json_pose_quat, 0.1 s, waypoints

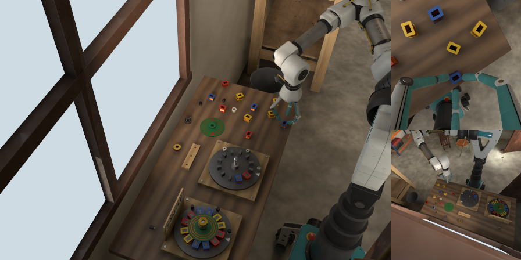R 365 -248 53, 0 -8 -100, -85 -53 4, 32, tips 0 -22 199, 19 11 199, -20 11 199. Base. Camera 148 951 1386, 30 -56 -77, -89 -46 0
{"arm": {"position": [0.365, -0.248, 0.053], "rotation": [0.035, 0.874, -0.485, 0.022], "gripper": 0.032, "thumb": [0.000, -0.022, 0.199], "index": [0.019, 0.011, 0.199], "middle": [-0.020, 0.011, 0.199]}, "base": [0.000, 0.000, 0.000]}

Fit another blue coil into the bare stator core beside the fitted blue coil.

{"arm": {"position": [0.365, -0.250, 0.046], "rotation": [0.035, 0.877, -0.480, 0.022], "middle": [-0.019, 0.011, 0.199]}}
